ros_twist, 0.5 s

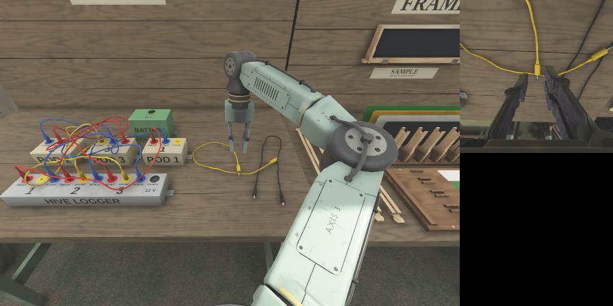R 765 -28 91, -17 0 -98, 4 -100 -1, 26. Base. Head 0 40. Camera 241 0 501, 76 0 -64, 0 -100 0

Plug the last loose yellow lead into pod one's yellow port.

twist: {linear: {x: -0.007, y: -0.003, z: -0.037}, angular: {x: 0.00, y: 0.00, z: 0.00}}
gripper: {position: 0.026}
cmd_vel: {linear: {x: 0.000, y: 0.000}, angular: {z: 0.000}}
head: {pan: 0.00, tilt: 0.00}
